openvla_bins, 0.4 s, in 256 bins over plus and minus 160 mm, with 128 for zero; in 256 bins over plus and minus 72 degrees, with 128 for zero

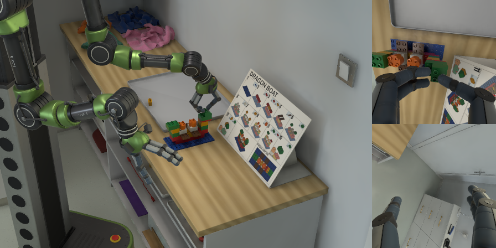R -72 136 1640, 68 72 11, 61 -47 -64, 126, tips 0 -75 146, 12 74 147, -12 74 147. L 76 -55 2253, -5 84 54, 90 -20 38, 12, tips 0 15 129, 12 -14 131, -12 -14 131. Base. Camera 2106, 0 -83 -56

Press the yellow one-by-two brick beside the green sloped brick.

128 128 128 128 128 128 255 128 128 128 128 128 128 128 128 128 128 124 125 128 128 128 27 128 128 128 128 128 128 128 128 128 128 128 128
